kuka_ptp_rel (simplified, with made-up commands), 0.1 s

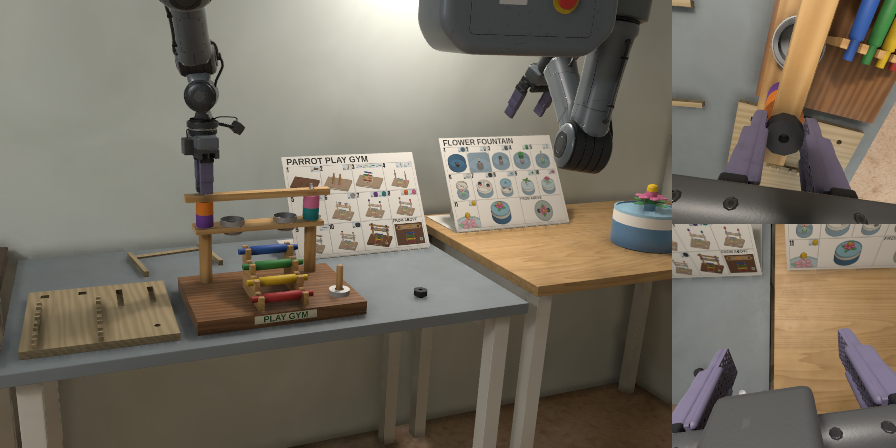R joints -6 -8 6 139 22 -107 -48, 408 -257 435, 47 17 -87, 34 -94 0, 94. L joints 42 84 -74 94 -59 -6 -158, 331 553 264, 0 0 -100, -97 -24 0, 31. Torso joints 739. Base. Camera -1194 557 615, 94 -19 -28, -19 -98 3

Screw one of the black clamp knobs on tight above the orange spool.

L: PTP_REL {A1 0.00, A2 0.00, A3 -0.01, A4 0.01, A5 -0.01, A6 -0.02, A7 -1.45}
L: GRIP(0.6)
